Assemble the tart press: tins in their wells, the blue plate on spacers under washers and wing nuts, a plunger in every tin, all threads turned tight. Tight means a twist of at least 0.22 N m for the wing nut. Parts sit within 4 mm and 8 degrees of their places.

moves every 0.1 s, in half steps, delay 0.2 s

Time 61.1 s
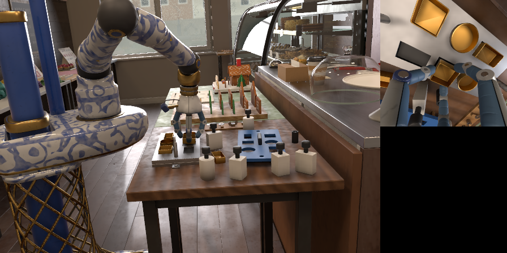C516 R492593537493599507503493600043t500474646i528515646m473516646e456494472

R501506498496500495500
R499508502493500492500
R498508504491500491500
R495506504491500491500t500506498i484496495m515495495
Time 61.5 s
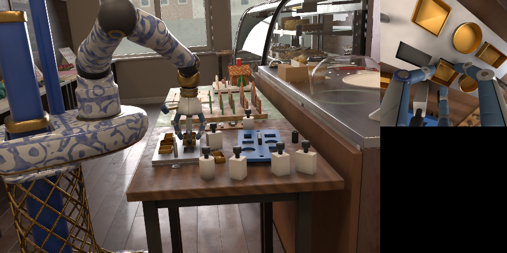C516 R493595536495600506503494600043t500474646i528515646m473516646e457494472

R498504504494500495500
hold
hold
hold
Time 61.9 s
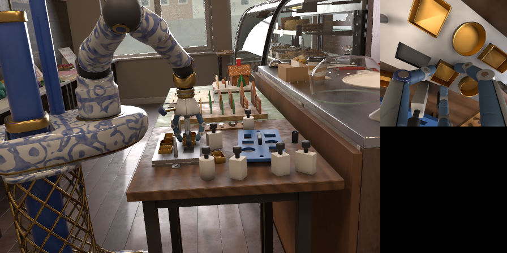C516 R492596537500600500503500600043t500474646i528516647m473516646e459492475

R500502500t500503499i492498498m508497498
R500504500t500501500i499500500m501500500
Rt500499500i501500500m499500500
Rt500498500i501501500m499501500
R500500500t500498500i502501500m498501500
R500494500t500497500i502502500m498502500
R498476499t500493500i504503500m496503500
R501454498i502502500m497502500
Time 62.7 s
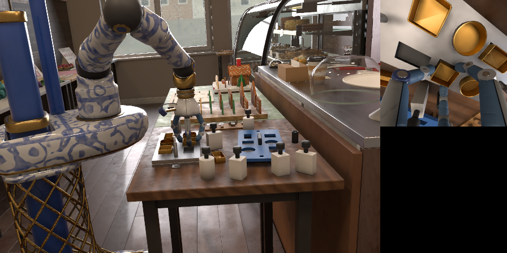C516 R492596537500600500503500600048t500472646i530516647m471517646e459492475

R506432488498496499500t500495500i500501500m499500500
R517420475498492499500i499499500
R533430454500490500500e447484484
R547452434500488500500e456508475
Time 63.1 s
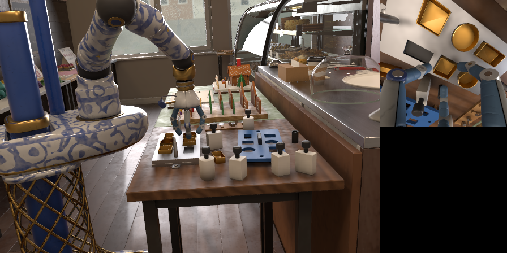C516 R493588536501600500502500600057t500465646i532519647m468519646e454487475

R556484421500488500500i499500500
R560510418500490500500
R559532420497490501500t500500501
R554546424498490499500
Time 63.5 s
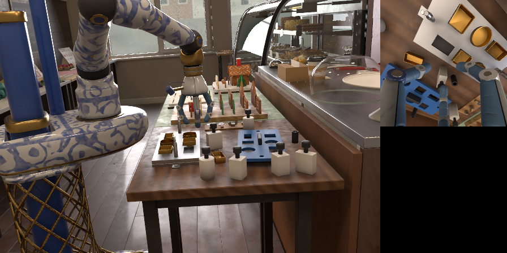C516 R501577524501600500494500600056t500464646i532518647m469518646e445486471

R543556437498490499500
R534560450498492499500
R523552469496494498500
R512540486
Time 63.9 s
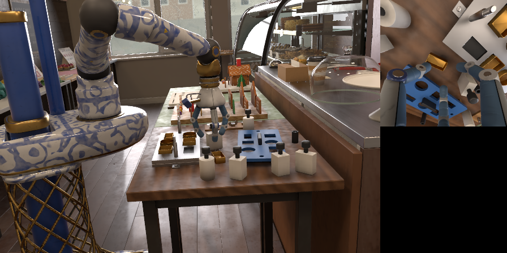C516 R512586508500600500487500599056t500464647i531518647m469518646e447495467

R503522495e508504502
R501508498e504494505
hold
hold
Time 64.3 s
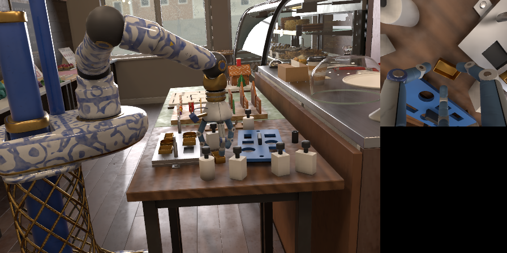C516 R515594504500600499484501599056t500464647i531518647m469518646e450499467

R497510501500498500500t500504500i498499500m502499500
R497520501502498501500t500506500i496497500m504498500
R499524502t500506500m504498500
R502520501t500506500i496497500m504498500e509500505
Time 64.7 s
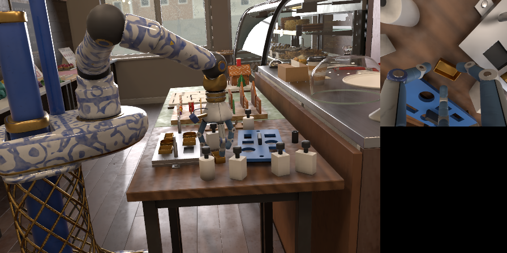C516 R515595504500600499483501599055t500465647i531518647m469518646e450499467

R500514500t500506500i496498500m504498500e509488509
R500508500t500506500i496498500m504498500e507484508
Rt500506500i496498500m504498500e504490505
Rt500506500i496498500m504497500
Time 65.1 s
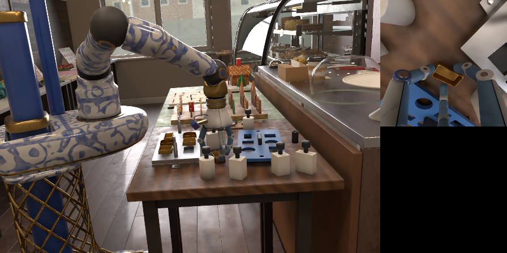C516 R515599504500600499483501599042t500473647i526515647m474516646e452500468

Rt500506500i496498500m504497500
Rt500502500i499500500m500499500
Rt500504498i494497498m505498498
R500500500t500507496i489494495m510495495
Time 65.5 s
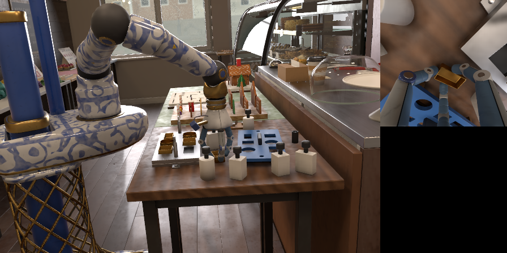C516 R515600504500600499483501599033t500480647i523513647m477513647e453498468

R500496500t500509495i486492493m514494494
R494480504500502500500i487493494
R482462509501504503500
R452456523504512506500t500506497i487495495
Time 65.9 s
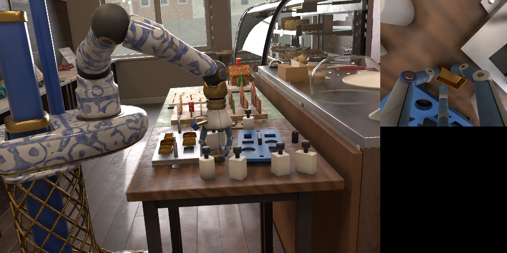C516 R515599504500600499483501599029t500483646i521512646m478512646e452498468

R425462538506518510500t500506498
R413476543505520512500
R418490541505518512500
R437504531506512510500
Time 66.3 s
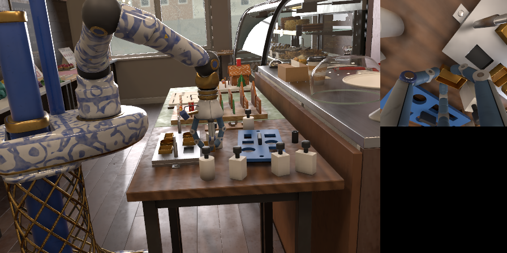C516 R506592509497600502491498600028t500483645i521511646m478512646e447491469

R459512519505508507500
R479512510
hold
Ri486496495m513496495
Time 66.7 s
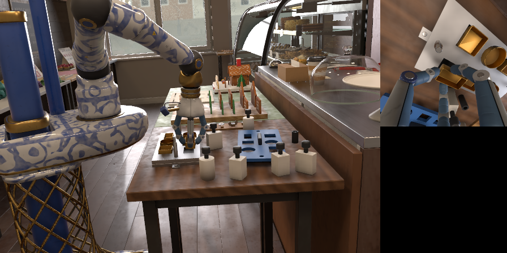C516 R492591515492600506501495600028t500483646i521511646m478512646e442488469

hold
hold
R501504498500502500500
R500508496
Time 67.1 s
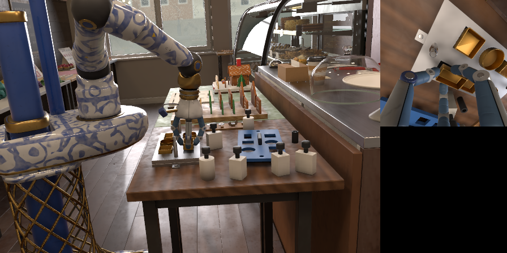C516 R492592516491599506501494600028t500484646i521512646m478513646e442488469

R499510497502502501500
R500508500
R503506499t500505498i485496494m514496495
R505506496499500497500
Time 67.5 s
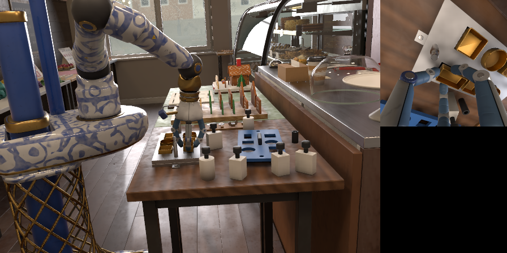C516 R491594515491599507502493600028t500484646i521512646m478513646e442489468

R502506496496500494500
R497506501494500490500t500504498i486496494
R496506503491500487500
R495506504493500487500
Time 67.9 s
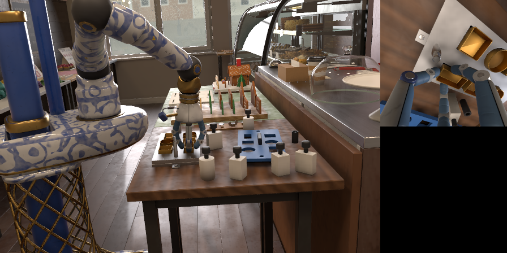C516 R492595515493600505502495600028t500484646i521512646m479513646e443490468

R496502503496500491500
R499500502
Rm514496495
Ri486497495
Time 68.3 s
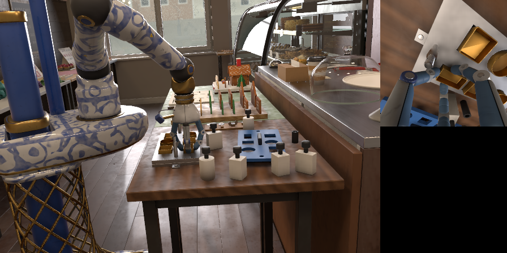C516 R491596515501600501502499600028t500484645i521512646m478513646e442487470

R500500500t500503499i489497496m511497496
R500502500t500501500i496499499m504499499
R500504500t500499500i501500500m499500500
Rt500499500i501501500m499501500
Rt500498500i501501500m499501500
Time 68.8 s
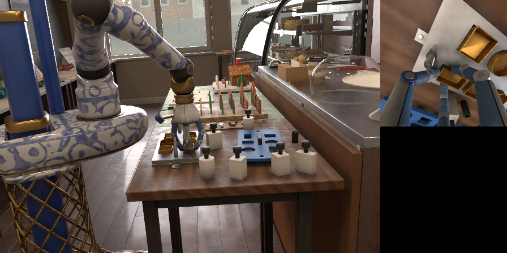C516 R491596515501600501502499600029t500483646i521512646m478513646e442487470

R500500500t500497500i502502500m498502500
R500494500t500491500i505504500m495503500
R501474503t500488500i507505500m494504500
R504452506500502500500t500491501i504503501m496502501
R512436520500516500500t500495501i501500501m500500501
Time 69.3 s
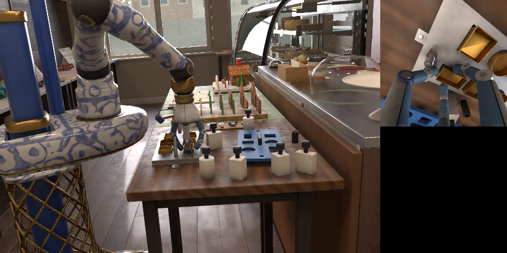C516 R491595515501600501502499600039t500477646i526515646m474516646e442487470

R525430535499530502500i498498500m502498500
R536436552499538502500
R542446562499538502500i498499500
R548458569500538500500
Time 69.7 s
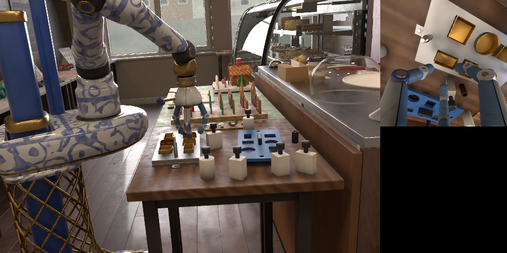C516 R495582521501600500516500599046t500470646i528516647m473516647e440479474

R550470573500538500500
R549494575500540500500
R547520571500538500500e578512549
R537548555500536500500e574524540
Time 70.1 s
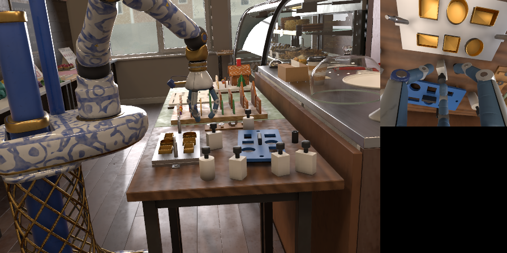C516 R505574535501600499543500590045t500470646i526515647m473515646e451473484

R524564537500534500500e563530530
R513560518501526498500
R505546507501516498500
R500524500
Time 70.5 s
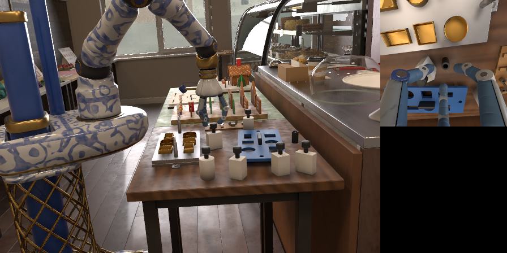C516 R512585546500600499564501577045t500470646i526515647m473515646e467477493

hold
hold
hold
hold
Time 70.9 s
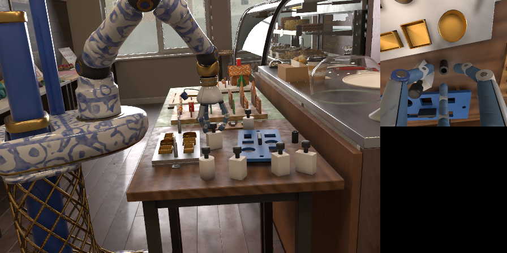C516 R512589546501600499568500574045t500470646i526515647m473515646e471480494

R502510501t500502500i497499500m502499500
R502520501t500505500i496497500m504498500
R502526501i496497500
R500522500t500505500i496497500m504498500
R500516500t500505500i495498500m504498500
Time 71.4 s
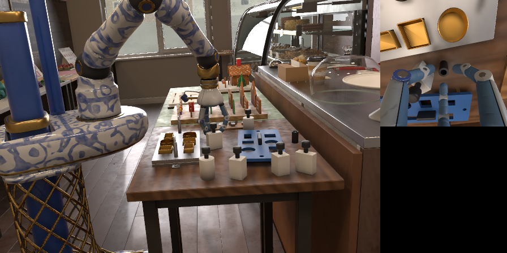C516 R513591546501600499568500574041t500472646i524514647m475514646e472481494

R500508500t500505500i495498500m504498500
Rt500505500i495498500m504498500
R500500500t500505500i495497500m504498500
Rt500505500i495497500m504498500
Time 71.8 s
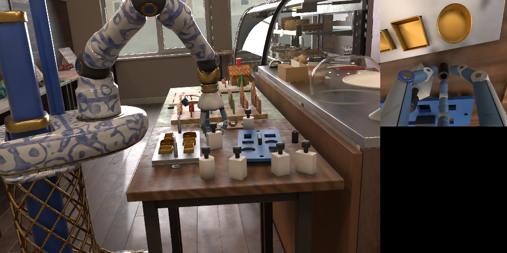C516 R513595546501600499568500574028t500479646i518511647m480512646e474483495

Rt500505500i495497500m504497500
Rt500505500i495497500m504497500
Rt500501500i498498499m501499500
R500498500t500505497i493495496m506497497
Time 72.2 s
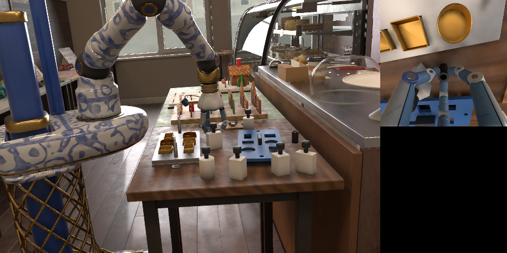C516 R513595546501600499568500574019t500484647i514509647m483510647e474483495

R496482503t500509495i488492493m511494494
R489462508t500512494i486491491m514492492
R469446520t500511495
R450438535
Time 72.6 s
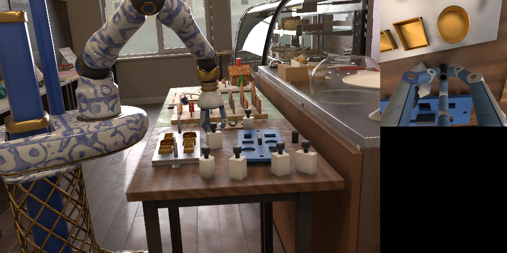C516 R512592546501600499568500574016t500485646i513508647m485509646e473482495

R439438545
R432442549499500502500
R430446549
R429452551
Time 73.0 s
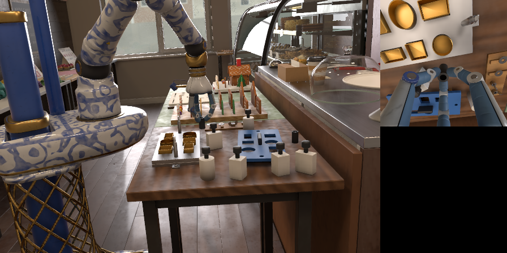C516 R502580554502600499568500574016t500485646i512508646m485509646e466472498

R430462549
R437474544
R454492533
R471506521
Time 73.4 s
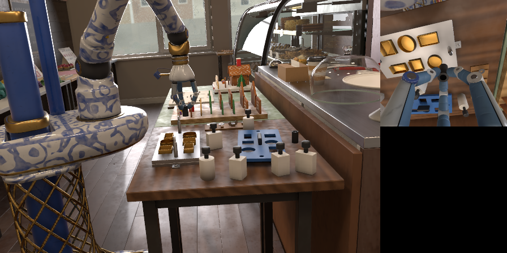C516 R488571565502600499568500574016t500485646i512508646m485509646e459463504

R487508512
hold
R500502500
Ri488491493
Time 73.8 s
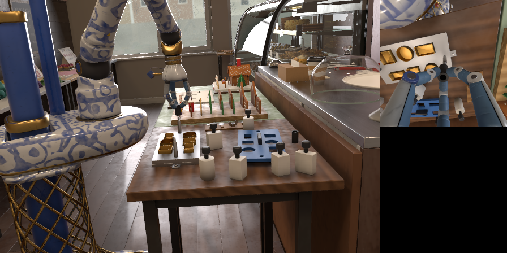C516 R483571569501600499568500574016t500485646i512508646m485509646e458460508

hold
hold
R500500504499500502500
R501500507
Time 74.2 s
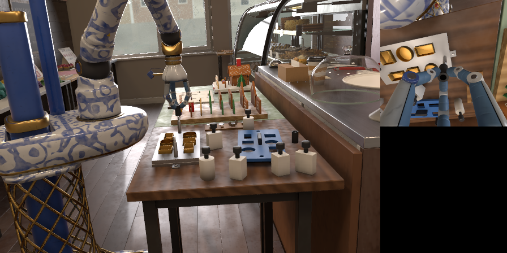C516 R483571569501600499568500574016t500485646i513508646m485509646e458461508

R501502507499500502500
R499504502
R500510500
R500516500
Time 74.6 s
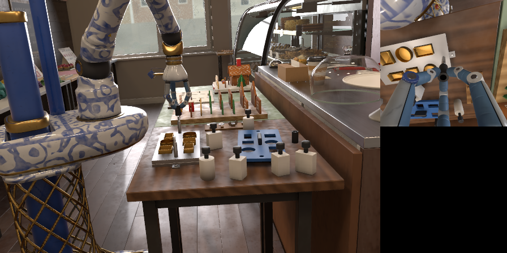C516 R483572570499600499568501574016t500485646i513508646m485509646e460461509

R500522500
R498526499
R500532500
R499538502
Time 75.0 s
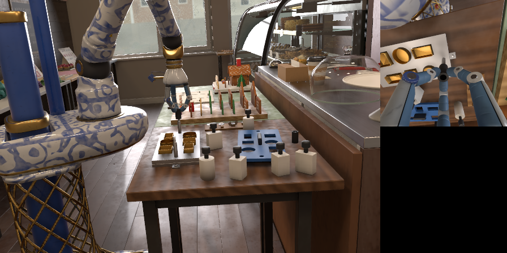C516 R483576570500600499568501574016t500485646i513508646m485509646e462462510

R499542502
R498542499
R498536499
R500528500
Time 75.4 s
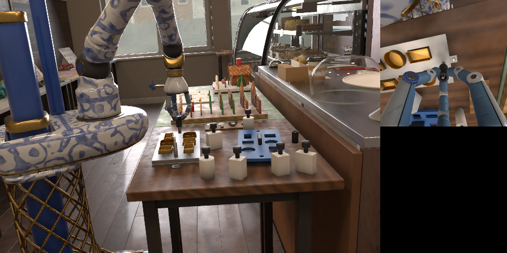C516 R483584570499600499568501574016t500485646i513508646m485509646e468465513

R500516500
hold
Rt500510495i490492494m510494495
hold
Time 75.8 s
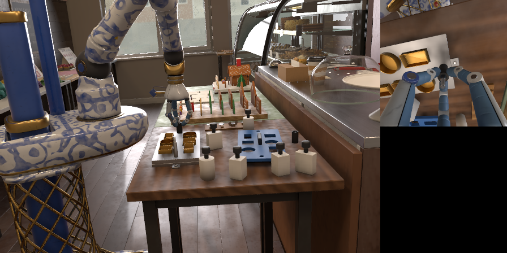C516 R483589570500600499568501574016t500485646i513508646m485509646e472467516

Rt500507496i493494496m508495496
R500500500t500502499i497498499m503498499
R500502500t500499500i500501500m499500500
Rt500499500i501501500m499501500
Rt500498500i501501500m499501500
